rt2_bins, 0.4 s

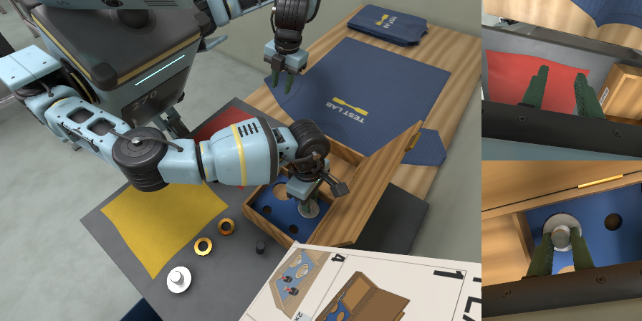R 674 3 895, 26 0 -96, -2 -100 0, 23. L 420 232 994, 0 0 -100, 100 -2 0, 36. Base. Camera 718 -310 1464, -38 44 -81, 77 63 -2

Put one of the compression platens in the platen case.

0 127 128 129 128 128 128 171 124 127 133 128 128 130 172 128 128 128
